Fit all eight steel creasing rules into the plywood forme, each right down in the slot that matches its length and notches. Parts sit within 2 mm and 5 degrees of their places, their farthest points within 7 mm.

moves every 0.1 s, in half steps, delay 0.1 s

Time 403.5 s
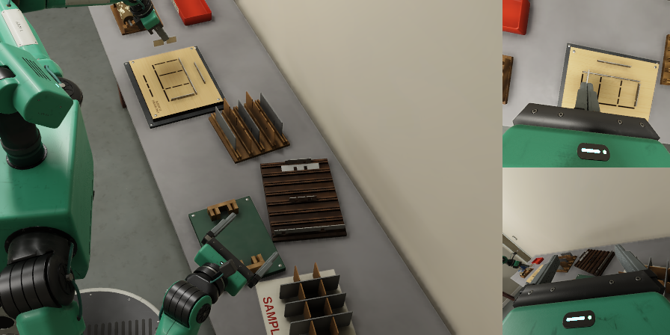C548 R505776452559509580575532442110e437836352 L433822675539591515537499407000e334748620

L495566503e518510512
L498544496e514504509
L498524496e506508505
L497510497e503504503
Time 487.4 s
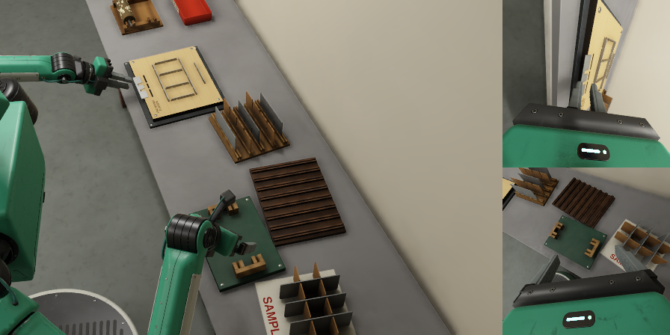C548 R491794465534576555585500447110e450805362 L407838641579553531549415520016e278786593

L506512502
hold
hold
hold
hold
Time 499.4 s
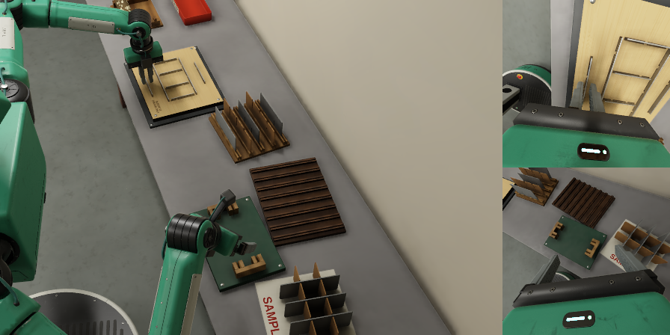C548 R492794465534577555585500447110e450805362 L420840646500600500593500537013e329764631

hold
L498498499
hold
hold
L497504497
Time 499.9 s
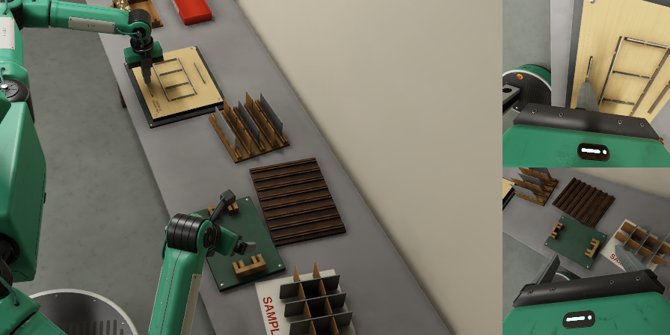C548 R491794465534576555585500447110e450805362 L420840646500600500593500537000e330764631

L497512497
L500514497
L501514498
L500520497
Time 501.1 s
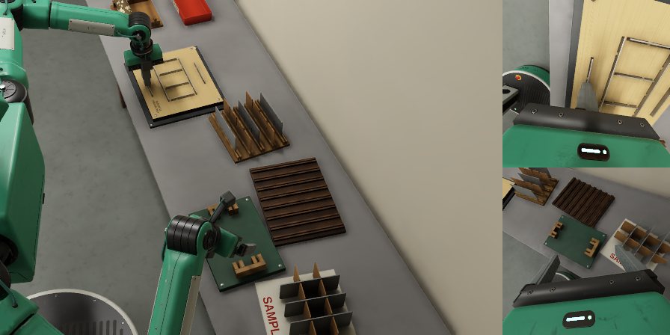C548 R492794464534576555585500447110e450805362 L419842646500600500593500537000e330764632

hold
hold
hold
L500478497501500498520
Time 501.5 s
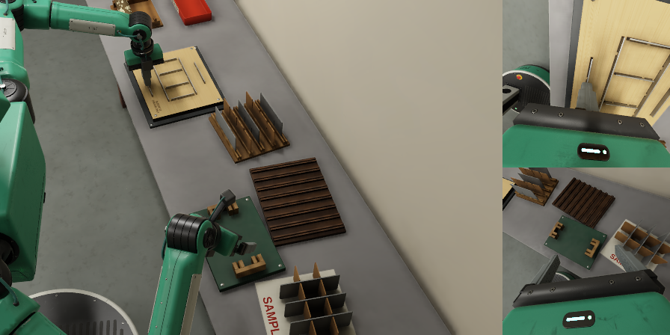C548 R491794465534576555585500447110e450805362 L420842646499600500593501537000e330765631

L500452497
L501422493
L508406483500500500540
L530424460
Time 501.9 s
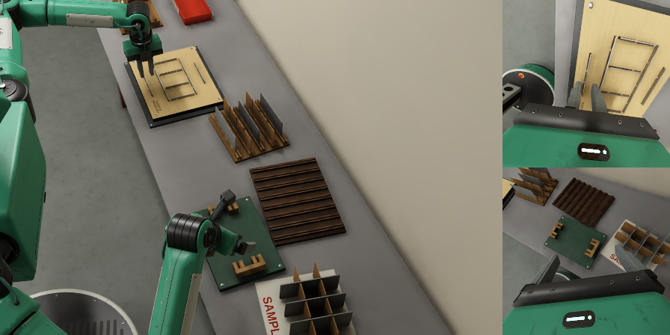C548 R491794465534576555585500447110e450805362 L420830645500600500593500537031e328764631

L552452436
L565472424
L565482419
L566486415
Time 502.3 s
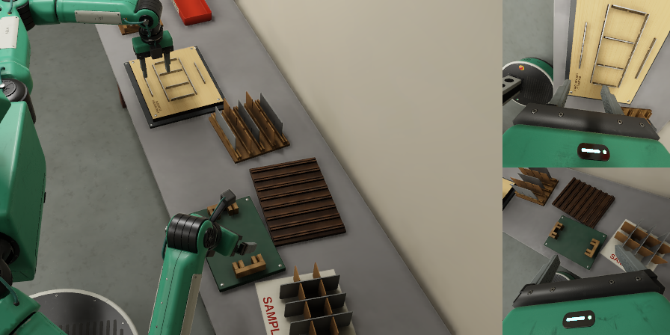C548 R492794465534577555585500447110e450805362 L432820631500600501593500537060e336764633

L566486415
L568484416
Re498500499 L566486419e588492502
L560486423
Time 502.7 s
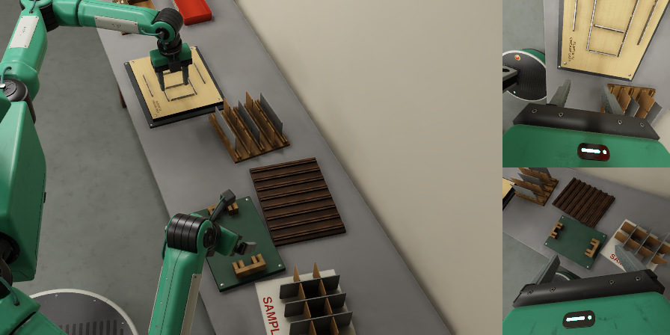C548 R492794465534577555585500447110e450805362 L447817613500600501593500537060e354765635

L554486430
L538492451
L524492470
L510494485498500499500
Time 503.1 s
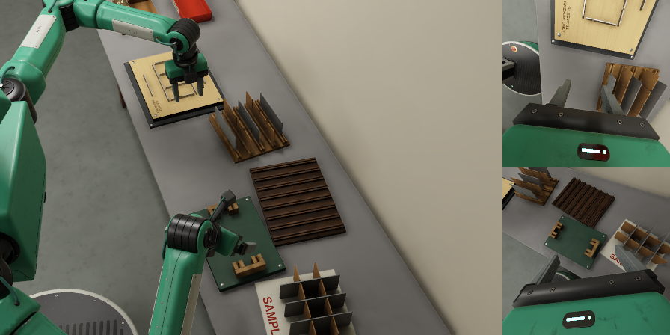C548 R492794465534577555585500447110e450805362 L458815600500600501593500537060e370763634

hold
hold
hold
hold
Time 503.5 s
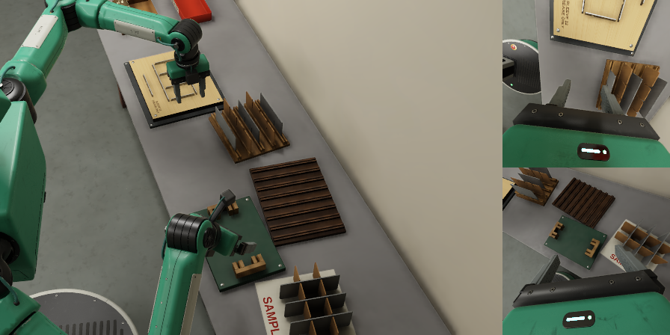C548 R491794465534576555585500447110e450805362 L459815599500600500593500537060e372763634

hold
hold
L498498499
hold
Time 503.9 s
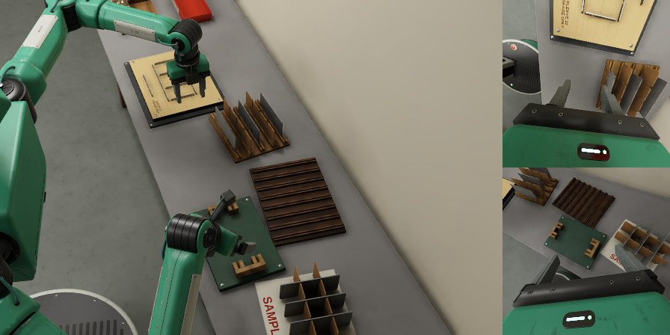C548 R492794465534576555585500447110e450805362 L459815599500600500593500537060e372763634

hold
hold
hold
hold
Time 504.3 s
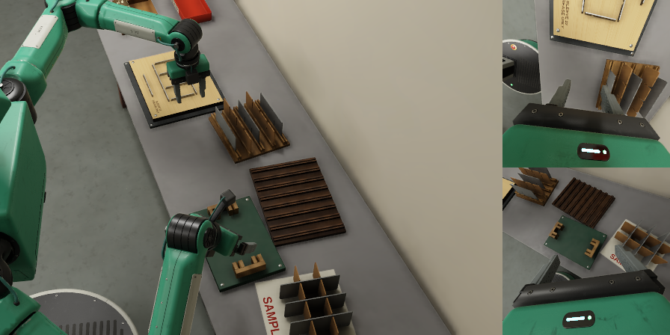C548 R491794465534576555585500447110e450805362 L459815599500600500593500537060e372763634

done
